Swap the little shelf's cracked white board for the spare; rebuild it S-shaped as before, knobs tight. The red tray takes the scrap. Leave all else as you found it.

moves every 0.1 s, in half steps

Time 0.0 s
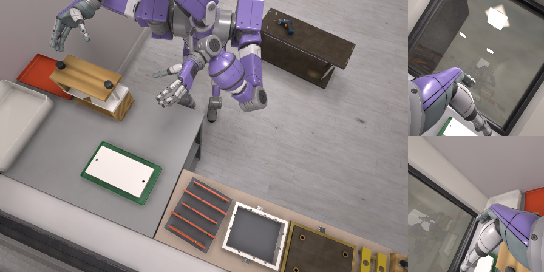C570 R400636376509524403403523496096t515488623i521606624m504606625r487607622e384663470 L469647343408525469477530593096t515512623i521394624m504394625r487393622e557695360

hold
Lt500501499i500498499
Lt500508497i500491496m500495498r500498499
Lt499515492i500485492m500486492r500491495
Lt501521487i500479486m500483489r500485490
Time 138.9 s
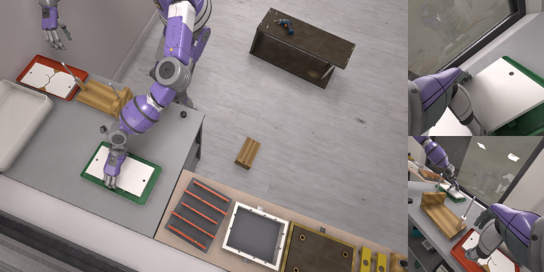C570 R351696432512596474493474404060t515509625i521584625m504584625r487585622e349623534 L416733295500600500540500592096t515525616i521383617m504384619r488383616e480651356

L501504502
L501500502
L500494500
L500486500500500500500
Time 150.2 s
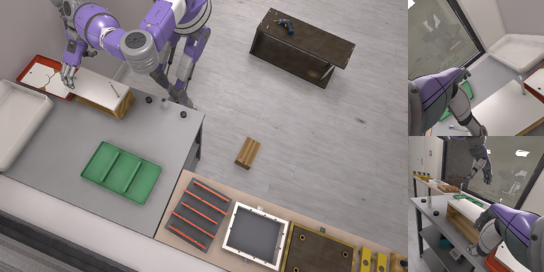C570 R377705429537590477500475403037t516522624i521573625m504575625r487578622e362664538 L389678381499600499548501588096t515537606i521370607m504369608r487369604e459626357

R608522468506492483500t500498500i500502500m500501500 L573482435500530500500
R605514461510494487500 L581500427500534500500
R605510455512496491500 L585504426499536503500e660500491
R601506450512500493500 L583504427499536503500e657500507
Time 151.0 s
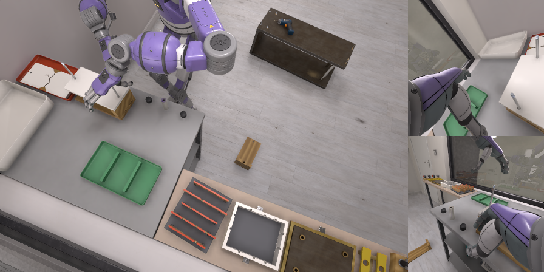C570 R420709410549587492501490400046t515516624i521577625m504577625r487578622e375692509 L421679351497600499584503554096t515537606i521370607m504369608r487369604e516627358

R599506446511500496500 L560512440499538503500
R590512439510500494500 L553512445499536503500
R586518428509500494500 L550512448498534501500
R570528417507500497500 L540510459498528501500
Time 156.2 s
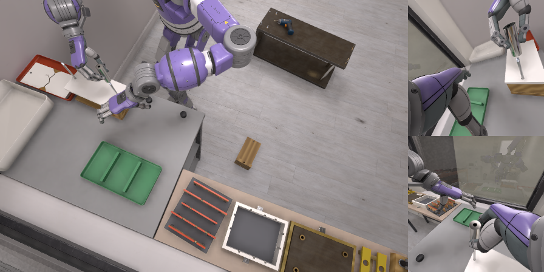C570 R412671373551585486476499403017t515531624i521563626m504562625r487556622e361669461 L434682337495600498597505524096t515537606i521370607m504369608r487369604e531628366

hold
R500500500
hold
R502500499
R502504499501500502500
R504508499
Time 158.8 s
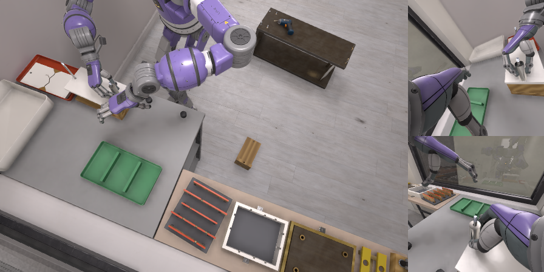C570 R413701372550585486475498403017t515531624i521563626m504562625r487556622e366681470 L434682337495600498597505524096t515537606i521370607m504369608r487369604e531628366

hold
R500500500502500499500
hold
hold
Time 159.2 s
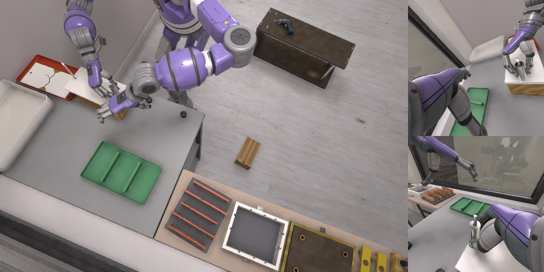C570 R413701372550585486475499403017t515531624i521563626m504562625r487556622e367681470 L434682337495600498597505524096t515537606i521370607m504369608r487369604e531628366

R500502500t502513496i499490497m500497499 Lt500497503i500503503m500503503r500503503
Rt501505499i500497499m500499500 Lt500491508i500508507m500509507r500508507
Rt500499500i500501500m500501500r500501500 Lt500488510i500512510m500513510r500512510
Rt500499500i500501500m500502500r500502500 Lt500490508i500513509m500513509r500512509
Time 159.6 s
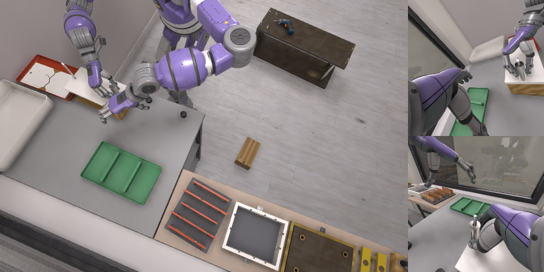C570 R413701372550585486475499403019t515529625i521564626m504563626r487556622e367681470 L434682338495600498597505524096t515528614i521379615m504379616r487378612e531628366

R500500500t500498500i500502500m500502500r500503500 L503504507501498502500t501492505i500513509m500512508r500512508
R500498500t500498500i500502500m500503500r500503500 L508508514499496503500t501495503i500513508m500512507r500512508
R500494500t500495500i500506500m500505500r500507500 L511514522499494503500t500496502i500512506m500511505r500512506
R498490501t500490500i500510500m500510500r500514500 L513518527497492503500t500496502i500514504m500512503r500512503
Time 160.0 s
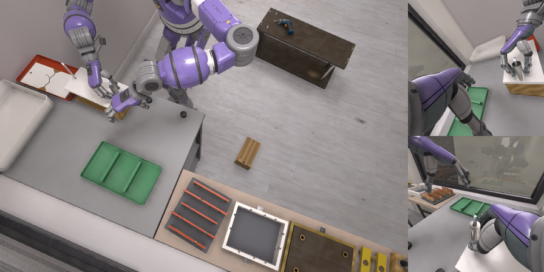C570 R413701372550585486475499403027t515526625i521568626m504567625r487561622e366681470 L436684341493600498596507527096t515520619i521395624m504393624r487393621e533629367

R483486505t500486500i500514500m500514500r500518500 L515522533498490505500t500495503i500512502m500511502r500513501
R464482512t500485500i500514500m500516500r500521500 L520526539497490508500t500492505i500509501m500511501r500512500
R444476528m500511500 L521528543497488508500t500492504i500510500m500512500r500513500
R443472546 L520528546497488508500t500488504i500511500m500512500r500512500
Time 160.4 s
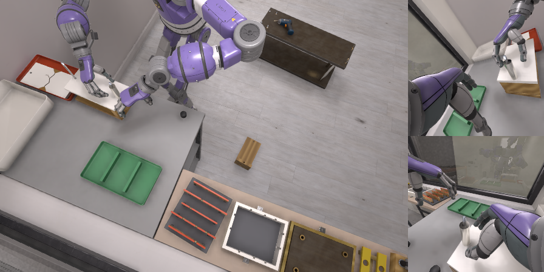C570 R404696376550585486475499403058t515510625i521583626m504584626r487583622e363679474 L440689348489599494593513535090t515512623i521409626m504408625r487409621e539629372

R464478572 L520530546497488508500t500486502i500511500m500512500r500513500
R492490594500500500500 L519530544495488509500t500488501i500510500m500511500r500505500
R502498604500502504500 L519534544497486508500t500490500i500504500m500505500r500505500
R493504602500502511500 L515534544497486508500t500490500i500504500m500504500r500503500
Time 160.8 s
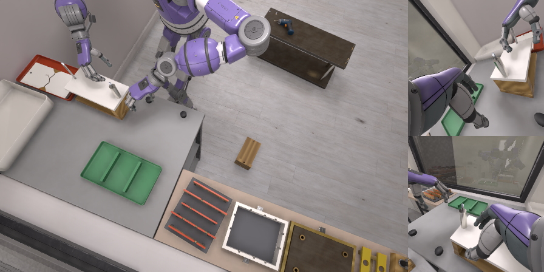C570 R402694395548586485474498403060t515509625i521584626m504584626r487585622e357678490 L443696357484598491589519543064t515497625i521419626m504419625r487418621e544629377

R472512593502506521500e479478590 L511538543497486508500t500490500
R455520576503508529500 L508540542495488509500t500490500
R444524561502510533500 L505542539495488509500t500498500i500503500m500502500
R441526551503510535500 L501546536497488508500t501487499i500509499m500505499
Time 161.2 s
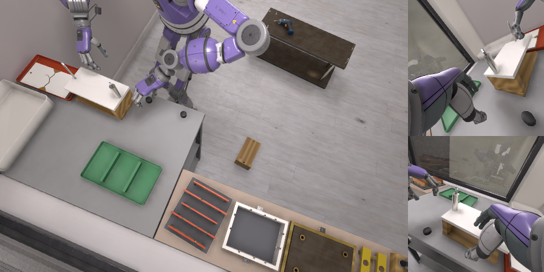C570 R392699410528594484469493405060t515509625i521584626m504584626r487585622e355673507 L445704366479597486583525550052t515488625i521422626m504421625r487420621e544631376

R438526546503510535500 L497546531497488508500t500498500i501500500m499500500
R438526544503510535500 L495546530496490506500t500489498i500503499m500502499
R438528546503510535500 L493544531496490506500t499503500i500495500m500497500
R440528545501510536500 L492540529496490506500i500497500
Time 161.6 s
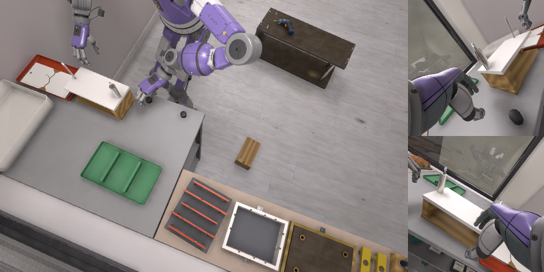C570 R378704419503599484465487407060t515509625i521584626m504584626r487585622e355670517 L444713372476595482578530555044t515482624i521424625m504422625r487420621e536636370

R440528545501510534500 L492536524498492505500
R445524541502510532500 L495530519498494505500
R457518532501508525500 L497522514498494505500
R470514522501504519500 L497516510
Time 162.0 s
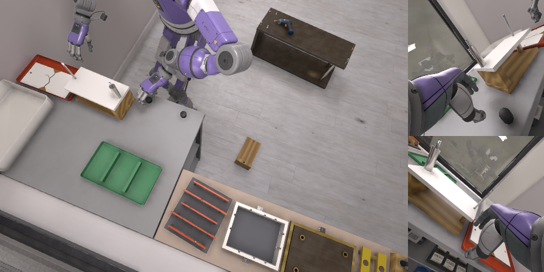C570 R368708426484598485463480409060t515509625i521584626m504584626r487585622e356667526 L443718375473594479574534558050t515485624i521421625m504421625r487420621e529642366

R484508513502502510500 L498510505
R493504505 L499504503
hold
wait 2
B493503503
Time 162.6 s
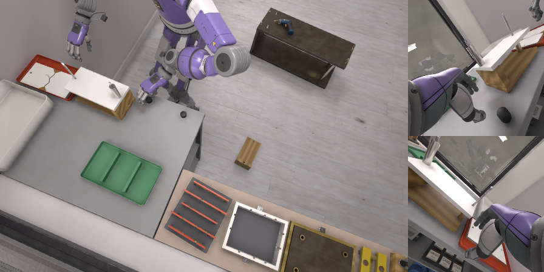C570 R366710428479597486463479409060t515509625i521584626m504584626r487585622e357666528 L443720376473594479574534558050t515485624i521421625m504421625r487420621e528643366

B481507507
B467512512
B455516516
B445519519
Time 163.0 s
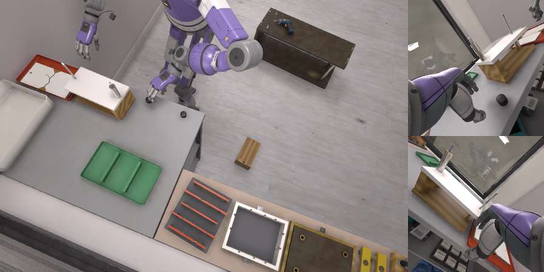C570 R378710431480597486466480408060t515509625i521584626m504584626r487585622e366666530 L456720381474594478572534560050t515485624i521421625m504421625r487420621e542643373

B440520521
B440521522
B440521522
B447518519
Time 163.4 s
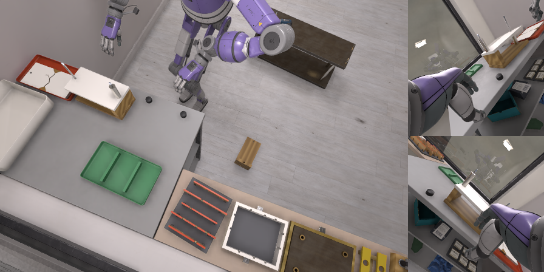C570 R404709438481597485471479406060t515509625i521584626m504584626r487585622e386666536 L485719393475594477568534565050t515485624i521421625m504421625r487420621e571643390

B456515516
B468511512
B482507507
hold
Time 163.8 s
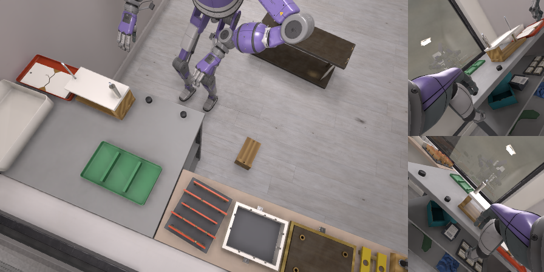C570 R419709443481597484475479406060t515509625i521584626m504584626r487585622e397666541 L502719401476594476566535567050t515485624i521421625m504421625r487420621e588643402

hold
hold
hold
hold
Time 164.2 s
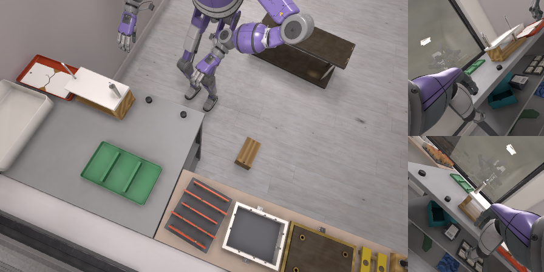C570 R419710443481597484475479405060t515509625i521584626m504584626r487585622e397666540 L501720401476594476566534567050t515485624i521421625m504421625r487420621e588643401

hold
hold
hold
R500502500 L500502500
R501510502e505516502 L501510502e506512504
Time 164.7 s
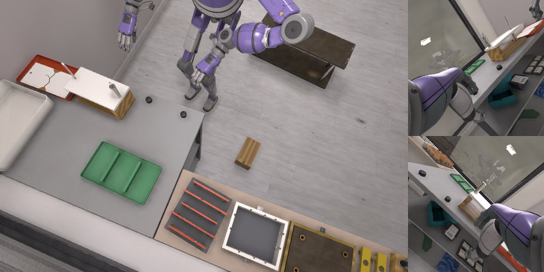C570 R419710443481597484475479405060t515509625i521584626m504584626r487585622e397666540 L502720401476594476566534567050t515485624i521421625m504421625r487420621e588643401

R501520502e509532505 L501520502e510526509
R503530501502500499500e508546503 L503530501502500499500e513538512
R500534500e507552502 L500534500e512542508
R500544500e508560503 L501542502e509550505
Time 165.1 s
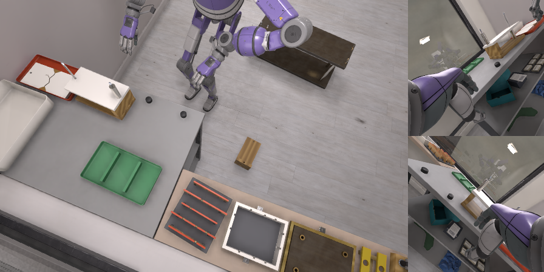C570 R419715443482597485475480405060t515509625i521584626m504584626r487585622e399675541 L502726401476594477566533568050t515485624i521421625m504421625r487420621e590650403

R500550500e510564505 L500548500e506556504
R500556500e513566506 L500556500e504560505
R500552500e511560506 L500554500e501556504
R502548499e510558505 L500548500e501550502
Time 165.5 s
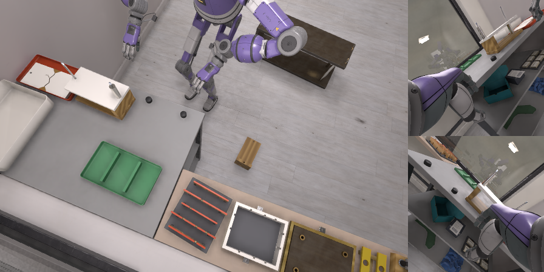C570 R419725443482597485475480405060t515509625i521584626m504584626r487585622e401687542 L502735402476594477566533567050t515485624i521421625m504421625r487420621e591662404

R501542497e515560505 L500542500e503544501
R501538497e524566508 L500538500e503542501
R500540500e527568509 L500540500e503542501
R501546502502500499500e523562508 L500540500e503544501
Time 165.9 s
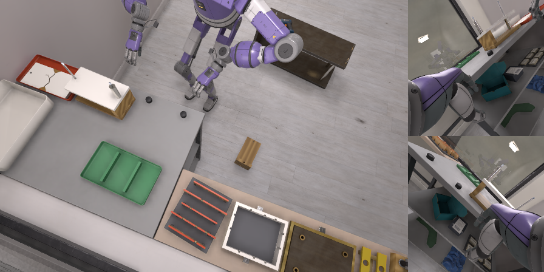C570 R419735443482597485475480405060t515509625i521584626m504584626r487585622e405700543 L502745401476594477566533567050t515485624i521421625m504421625r487420621e591670404

R501550504503500497500e513550506 L500542500e501544502
R501550504e505542502 L499540498e500542500
R502552506504500499500e501542502 L499542498e500544500
R504550505504500499500e500542500 L500542500e500544500
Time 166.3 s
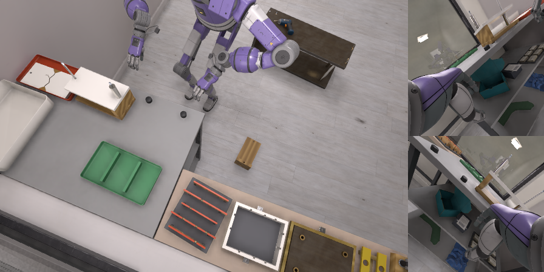C570 R420746444483598487474483405060t515509625i521584626m504584626r487585622e407710544 L502753401476594476566534567050t515485624i521421625m504421625r487420621e591679404

R503548503503500497500e500542500 L500542500e500544500
R503552503503500497500e500542500 L500542500e500544500
R501556504504500499500e500544500 L500546500e500546500
R501556504504500499500e500544500 L500546500e500546500
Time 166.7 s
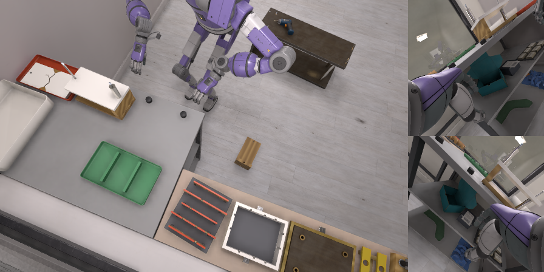C570 R421756445485598489474485405060t515509625i521584626m504584626r487585622e407719544 L502762401476594477566533567050t515485624i521421625m504421625r487420621e591688404

R501558504503500497500e500546500 L499548498e500548500
R503556503503500497500e499546498 L500546500e499548498
R503558503505500496500e499546496 L500546500e499548498
R503560503506500498500e499546496 L500546500e500548500
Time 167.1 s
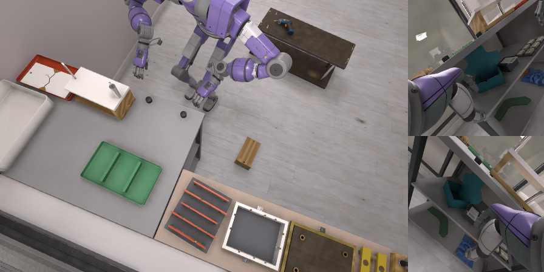C570 R421768445487599492474489404060t515509625i521584626m504584626r487585622e407728544 L502772401476594477566533567050t515485624i521421625m504421625r487420621e591698404

R501556504504500499500e499544498 L498544501e501548504
R501554504503500497500e499544498 L500544500e506550509
R501558502503500497500e499546498 L500550500e506552509
R501558502506500498500e499546496 L503552501501500497500e501550502
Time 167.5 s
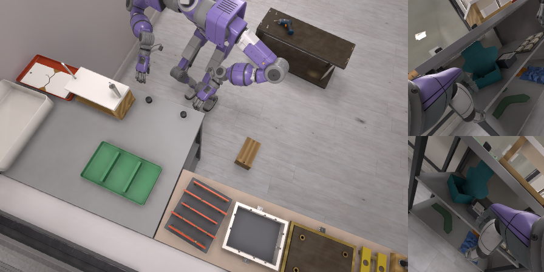C570 R422780446489599494473492404060t515509625i521584626m504584626r487585622e407737544 L502781401476594477566533568050t515485624i521421625m504421625r487420621e592708405

R503554501e496546495 L501552502503500497500e497546497
R503544501503500497500e494544496 L500544500e496538491
R501534502e492536497 L500532500504500499500e496528491
R501520502e495522498 L501518502e498516494
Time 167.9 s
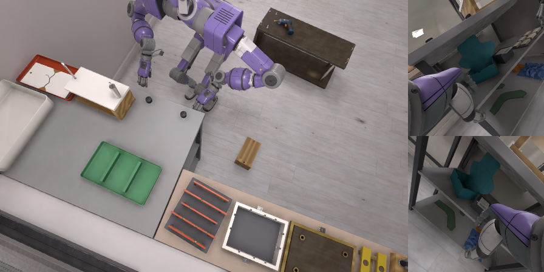C570 R422789447491600497473494404060t515509625i521584626m504584626r487585622e406746543 L502790401478595478566531568050t515485624i521421625m504421625r487420621e591716404

R500508500e499508498 L501508502
R500502500
hold
hold
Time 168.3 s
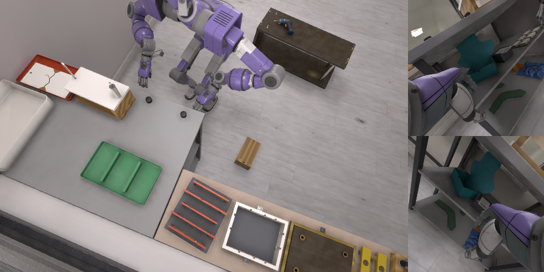C570 R422790447491600497473494404060t515509625i521584626m504584626r487585622e406747543 L502791402478595479566530568050t515485624i521421625m504421625r487420621e591717404

hold
L483506485495496504500t500504500i500497500m500497500r500497500
L464512469490490506500
L444518451485486510500i500497500
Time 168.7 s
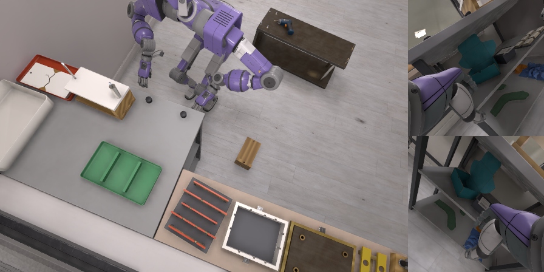C570 R422790447491600497473494404060t515509625i521584626m504584626r487585622e406747543 L499792399477594475564534569054t514488624i521419625m504419625r487418621e590722405

L428520438481482512500
L421522430480480514500
L416524428478478515500e430602514
L421522426480482514500
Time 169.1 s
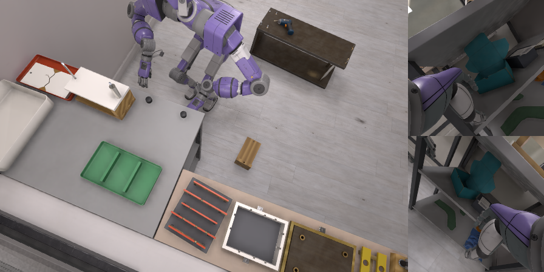C570 R422790447491600497473494404060t515509625i521584626m504584626r487585622e406747543 L483796385472587459550549571056t514489624i521418625m504418625r487417621e580742409

L421522419483484511500
L428522414487490510500
L433520410490494506500e431536484
L439518406493500505500e438518473
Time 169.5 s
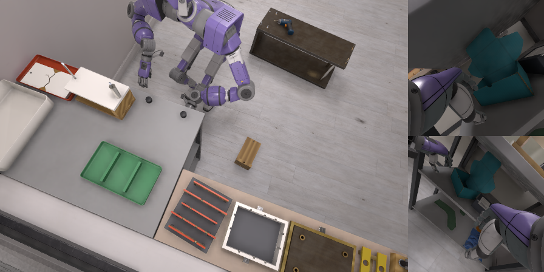C570 R422790447491600497473494404060t515509625i521584626m504584626r487585622e406747543 L468801367470581449541559570056t514489624i521418625m504418625r487417621e565754408

L443516404495502504500e439510470
L450516410497504503500e444508473
L456514421e447506476
L466512436
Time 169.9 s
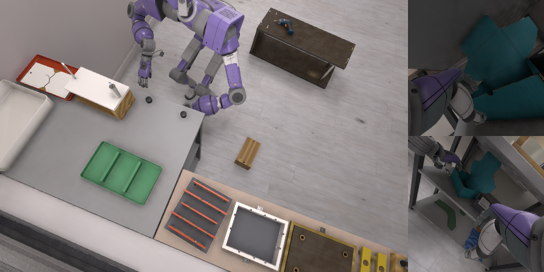C570 R422790447491600497473494404060t515509625i521584626m504584626r487585622e406747543 L457804349468579447541562567056t514489624i521418625m504418625r487417621e553756403

L477508453
L489506477
hold
hold
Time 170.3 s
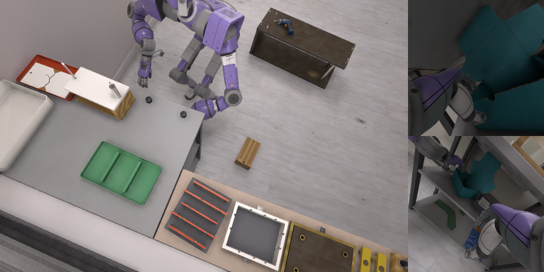C570 R422790447491600497473494404060t515509625i521584626m504584626r487585622e406747543 L453805343468579447541562567056t514489624i521418625m504418625r487417621e548756401

hold
L502518499
L500534500t501496500i500503500m500502500r500503500
L505536507502496499500t501491500i500508500m500508500r500508500
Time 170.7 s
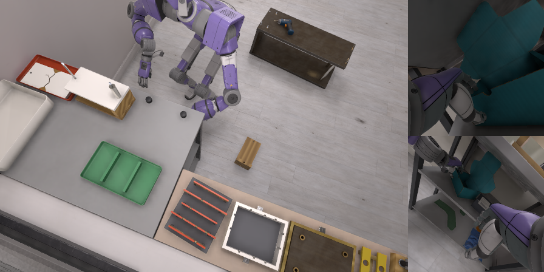C570 R422790447491600497473494404060t515509625i521584626m504584626r487585622e406747543 L453809343468579447541562567054t515487624i521419625m504419625r487418621e547757402

L508526514504494499500t500487500i500512500m500512500r500512500
L513514523504490499500t500488500i500512500m500511500r500512500
L515506528506488498500t500490500i500512500m500511500r500499500
L517498532506488498500t500490500i500510500m500511500e510502509
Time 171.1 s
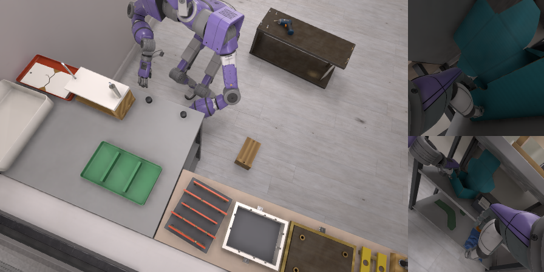C570 R422790447491600497473494404060t515509625i521584626m504584626r487585622e406747543 L456811348473581448536559572026t515474625i521434625m504433625r487427622e547760406

L518498529505488496500t500498499i500502499m500501500r500501500
L518500529505486496500t500496499i500502499m500501500r500501500
L518500529506486498500t500497499i500502500m500501500r500501500
L519498531506488498500r500501500
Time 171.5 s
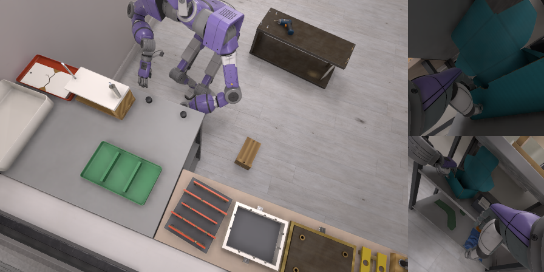C570 R422790447491600497473494404060t515509625i521584626m504584626r487585622e406747543 L460811354479583449531556577017t515469624i521438625m504436625r487426622e549761408

L518498529506488498500m500502500r500501500
L518500529506488498500r500501500
L516500530506486498500t500498500i500501500r500501500
L516498530506486498500e503506512
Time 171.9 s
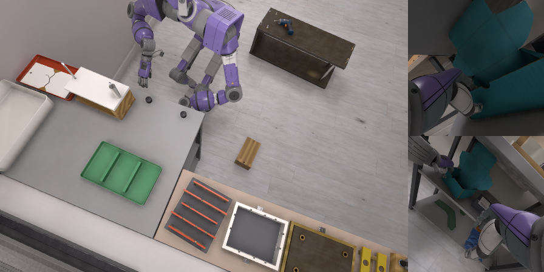C570 R422790447491600497473494404060t515509625i521584626m504584626r487585622e406747543 L464811360485586450524552582014t515467624i521439625m504437625r487427622e551762412

L515498526506488498500m500501500
L510500515t500499500i500502500r500501500
Lt500499500m500502500
hold
Lt500502501i500498500r500507500
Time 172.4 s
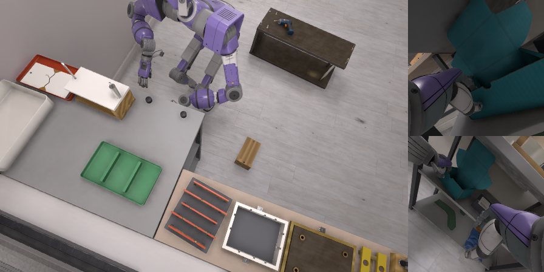C570 R422790447491600497473494404060t515509625i521584626m504584626r487585622e406747543 L466811363487587452521550584011t515465624i521441625m504439625r487429622e551763413

hold
Lr500507500
Lr500503500
Lr500504500
